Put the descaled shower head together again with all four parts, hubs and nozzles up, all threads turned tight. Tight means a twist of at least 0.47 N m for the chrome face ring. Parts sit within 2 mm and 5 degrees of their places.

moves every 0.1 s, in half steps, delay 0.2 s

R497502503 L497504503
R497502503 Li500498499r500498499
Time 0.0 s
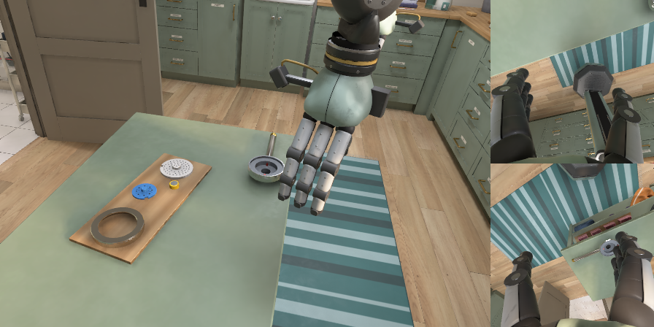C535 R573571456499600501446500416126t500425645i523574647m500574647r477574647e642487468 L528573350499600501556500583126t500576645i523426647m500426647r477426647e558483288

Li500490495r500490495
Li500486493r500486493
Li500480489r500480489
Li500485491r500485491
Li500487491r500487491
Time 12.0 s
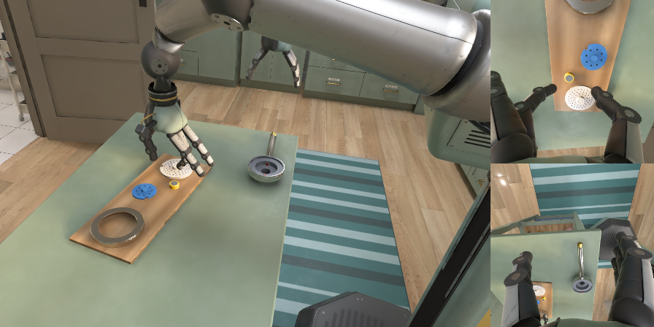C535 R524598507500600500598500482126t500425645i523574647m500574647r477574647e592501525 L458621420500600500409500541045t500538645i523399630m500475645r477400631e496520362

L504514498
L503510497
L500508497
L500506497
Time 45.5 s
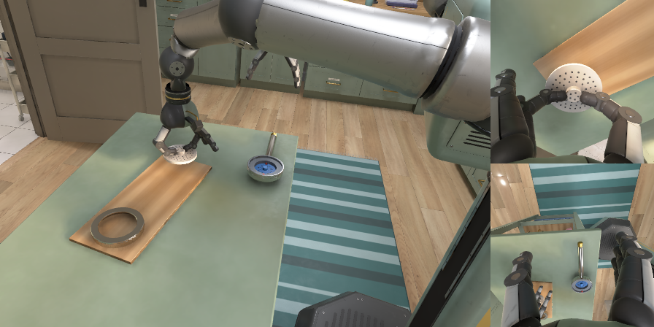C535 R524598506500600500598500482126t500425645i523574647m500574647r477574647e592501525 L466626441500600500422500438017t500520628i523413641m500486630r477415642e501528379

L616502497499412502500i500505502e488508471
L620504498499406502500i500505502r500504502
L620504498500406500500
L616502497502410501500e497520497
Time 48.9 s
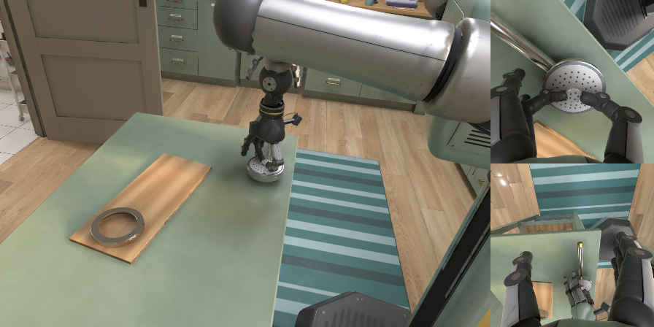C535 R524598506500600500598500482126t500425645i523574647m500574647r477574647e591501525 L518634441500600500544500410018t500521628i523422645m500485630r477422645e500531378

Lm500499500
L501500498t500503500m500498500
L501498498t500507500i500492496m500491500r500492496
L501494498t500511500i500487493m500487500r500486492
L503488497t500507501i500486492m500491500r500485491
L503476497t500502501i500484490m500496500r500487491
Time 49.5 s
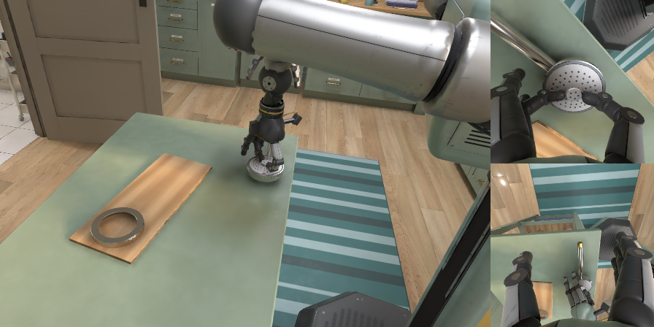C535 R524598506500600500598500482126t500425645i523574647m500574647r477574647e591501525 L518634441500600500544500410028t500526628i523419643m500479631r477418644e500530378

L501466498i500487491r500488491
L501468498t500498500i500491493r500491493e504466498
L501476496r500494495e506464500
L503488497
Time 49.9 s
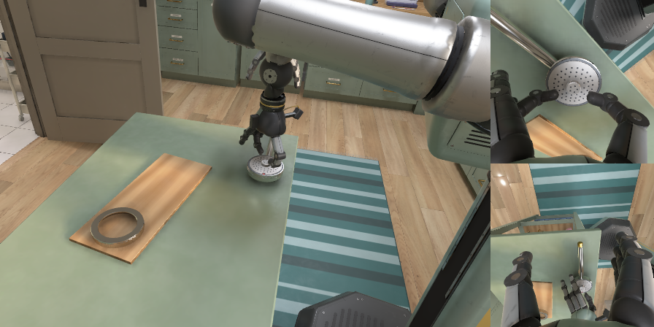C535 R524598506500600500598500482126t500425645i523574647m500574647r477574647e591501525 L518628441500600500544500410039t500530629i523400632m500473631r477402633e500526377

Li500497497
Lr500499499
hold
hold
Lt500505506i500501500m500495506r500504503
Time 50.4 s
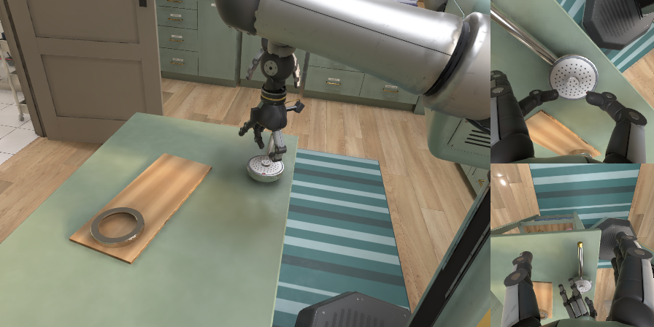C535 R524598506500600500598500482126t500425645i523574647m500574647r477574647e591501525 L518625441500600500544500410038t500529629i523400632m500473631r477398629e501523377

Lt500518515i500509507m500480514r500513510
Lt500534517i500515510m500464516r500522515
L500500497t500540511i500518510m500460510r500524514
Lt500529504
Lt500519498i500506502
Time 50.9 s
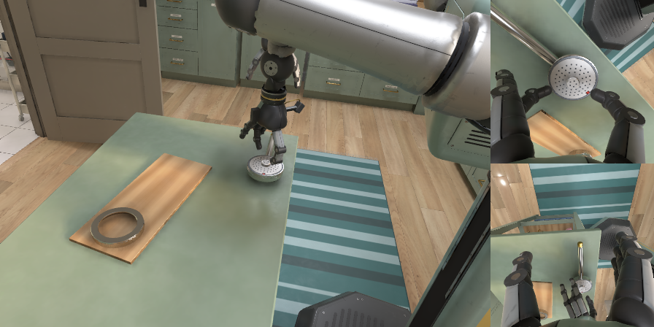C535 R524598506500600500598500482126t500425645i523574647m500574647r477574647e591501525 L519625441500600500544500410086t500550645i523413641m500447646r477412640e501524377

Lt500508498i500499498m500496499
Li500497498r500502501
L500502497i500496497
L489502491i500495497
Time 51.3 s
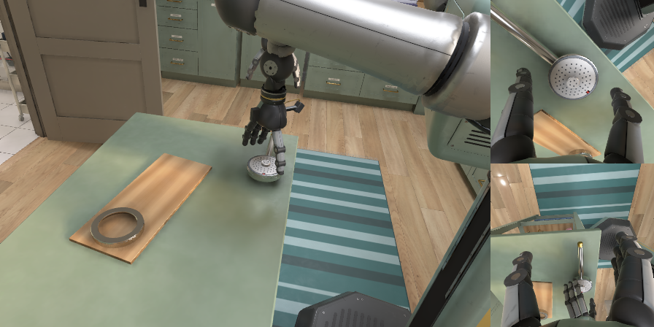C535 R524598506500600500598500482126t500425645i523574647m500574647r477574647e591501525 L518625441500600500544500410126t500574645i523427649m500426647r477425646e501523377

L476502479
L452500461
L426500445
L410500433
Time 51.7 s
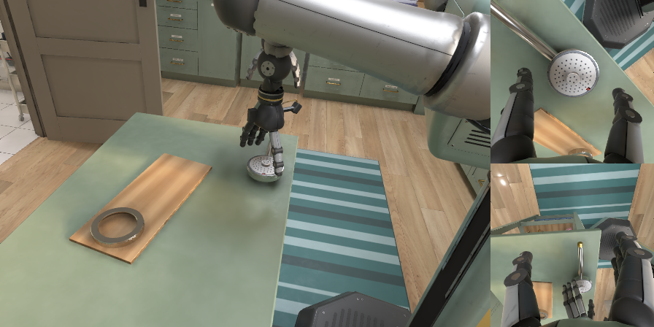C535 R524598507500600500598500482126t500425645i523574647m500574647r477574647e591501525 L514625439500600500544500410126t500576645i523428649m500426646r477426647e499523372

L401500425e484488423
L401500425e490484431
L398500426500500500500e494486437
L399500427e496492444
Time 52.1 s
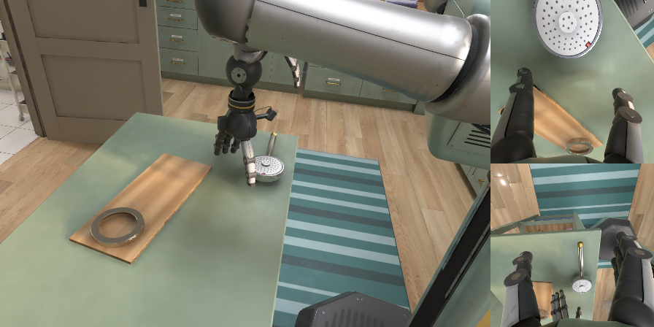C535 R524598506500600500598500482126t500425645i523574647m500574647r477574647e591501525 L494625424500600500544500410126t500576645i523428649m500426646r477426647e495522356

L398500426500498500500e498494451
L401502425e500496460
L398500426e500498469
L398500426500500500500e500502482
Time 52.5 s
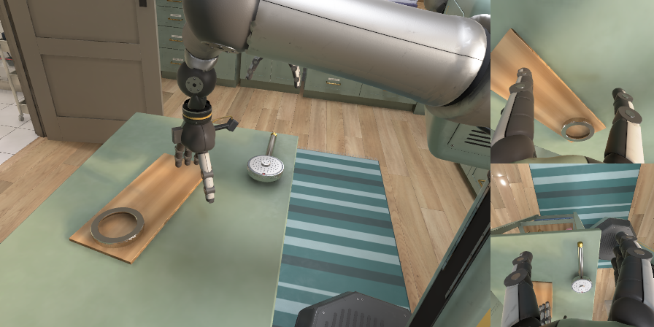C535 R524598506500600500598500482126t500425645i523574647m500574647r477574647e591501525 L471625408500600500545500411126t500576645i523428649m500426646r477426647e494521344

L399500427e499504492
L407502433e497516500
L422502444e496524505
L446508459e497520513
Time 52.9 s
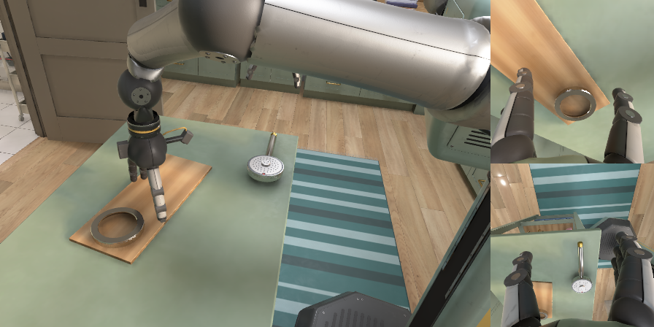C535 R524598506500600500598500482126t500425645i523574647m500574647r477574647e591501525 L448625392500600500544500410126t500576645i523428649m500426646r477426647e494523341

L470510477
L488506490
hold
hold
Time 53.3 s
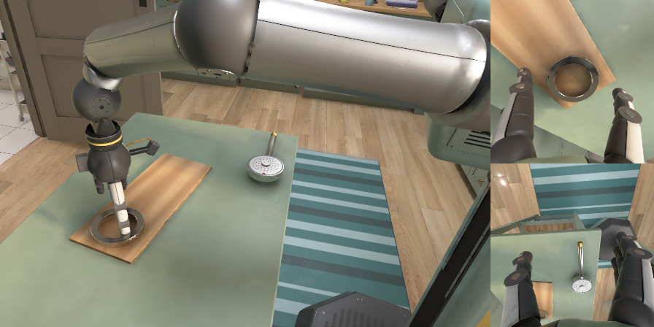C535 R524598506500600500598500482126t500425645i523574647m500574647r477574647e591501525 L438627384500600500544499410126t500576645i523428649m500426646r477426647e493526342

hold
hold
hold
L503502500
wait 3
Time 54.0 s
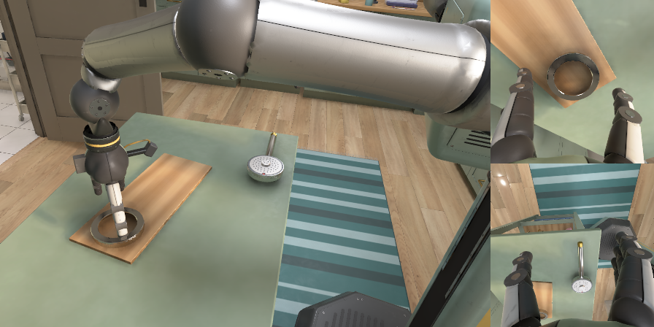C535 R524598506500600500598500482126t500425645i523574647m500574647r477574647e591501525 L438627385500600499544500410126t500576645i523428649m500426646r477426647e493526342

L501514498t500496500i500502497m500504500r500503500
L503530497t500494500i500503497m500505500r500505500
L501544496i500504498m500505500
L500546497t500496500i500500498m500505500r500504500
L504536498t500496500i500503499m500505500r500504500
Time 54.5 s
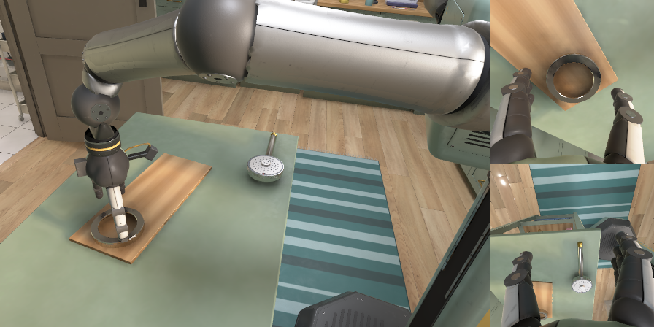C535 R524598506500600500598500482126t500425645i523574647m500574647r477574647e591501525 L438631384500600499544499410123t500571645i523432648m500430647r477430647e493530343

L503522500m500505500r500504500e496522502
Lt500497500i500504500m500505500r500504500
L503504497t500497500i500505500m500505500r500504500
Lt500497500i500505500m500505500r500504500
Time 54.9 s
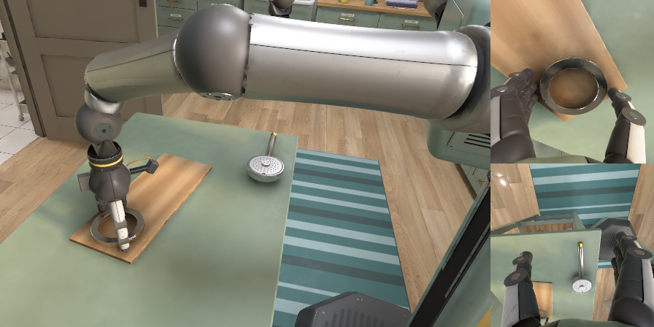C535 R524598506500600500598500482126t500425645i523574647m500574647r477574647e591501525 L438638384500600499545500410113t500567645i523435647m500436647r477435647e493535343

Lt500497500i500505500m500505500r500504500
Lt500497500i500505500m500505500r500504500
Lt500497500i500505500m500505500r500504500
L501502498501500498500t500499500i500505500m500501500r500504500
Lt500501500i500505500r500504500
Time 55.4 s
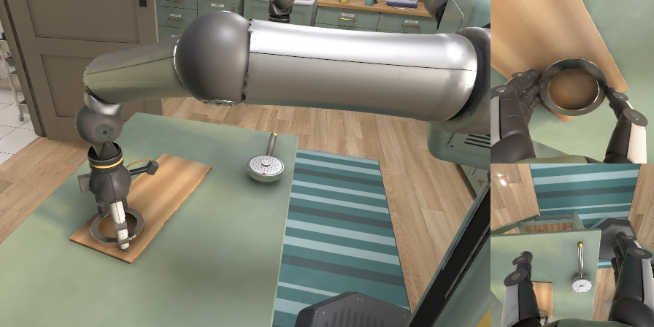C535 R524598506500600500598500482126t500425645i523574647m500574647r477574647e591501525 L438637384500600500545500410103t500563645i523441647m500442646r477441647e493535343

Li500505500r500505500
Lt500501500i500505500r500505500
Li500505500r500505500
Li500505500r500505500
Li500506500r500506500
Li500500501r500506500
Li500499500r500506500
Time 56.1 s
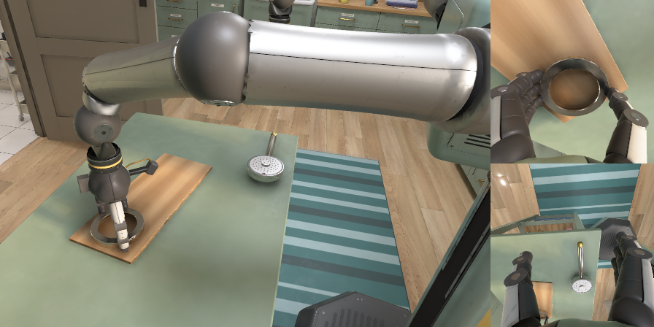C535 R524598506500600500598500482126t500425645i523574647m500574647r477574647e591501525 L437637384500600500544500410106t500566645i523450646m500442646r477448646e493535343

Lt500497500i500501500r500501500
Lt500482502i500508500m500507501r500506501
Lt500469501i500515500m500514501r500512500
Rt500501500i500499500m500499500r500499500 Lt500460499i500520500m500519501r500519500
R503502497t500505500i500495500m500495500r500495500 L504494498i500521499r500521499
R502504494t500508500i500492500m500492500r500492500 L504486498t500462498i500522499m500520500r500522499
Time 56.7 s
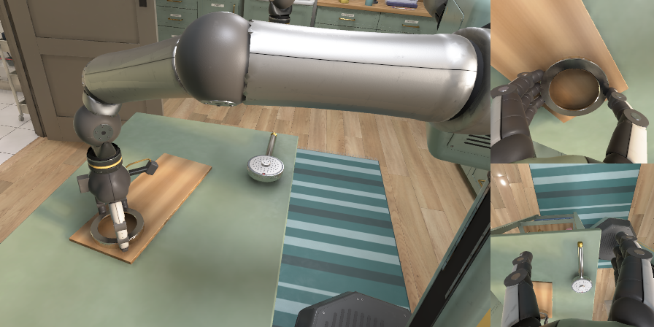C535 R524598506500600500598500482126t500425645i523574647m500574647r477574647e591501525 L437637384500600500545500410100t500562645i523450646m500444647r477449646e493535343

R502508491t500510500i500490500m500490500r500490500 L503472500
R503510490t500510500i500489500m500489500r500489500 L506462502
R505514485t500508500i500489500m500489500r500489500 L516454509499498502500
R504516480t500507499i500489499m500489499r500489499e490512502 L533456517
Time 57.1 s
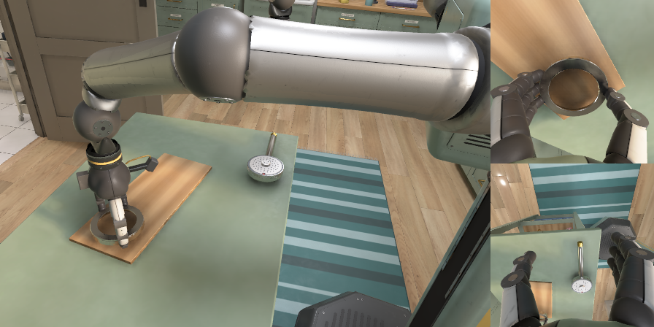C535 R524599505500600500598500482113t500434645i523564647m500564647r477564647e591502525 L438633384500600500545500410099t500561645i523450647m500444647r477449646e493532342

R504520477t500506499i500489499m500489499r500489499e488522505 L551470533500498500500
R505524475t500506500i500489500m500489500r500489500 L566488543500496500500
R505526473t500507499i500489500m500489500r500489500 L576498552500496500500
R503528469500498500500t500509499i500489500m500489500r500489500 L579500555500496500500e501490511
